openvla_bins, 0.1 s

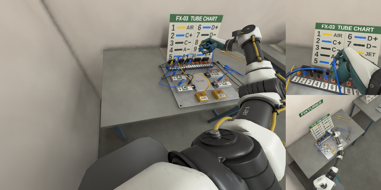R 380 -301 641, -67 29 68, -5 -94 35, 2, tips 18 34 106, 19 58 108, 7 45 63, -10 43 56, -22 42 51. Base. Head -27 48. Camera 487, 7 -54 -84

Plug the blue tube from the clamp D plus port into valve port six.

128 131 133 113 126 141 0 128 128 128 128 128 128 128 128 128 128 128 128 128 128 128 128 128 128 128 128
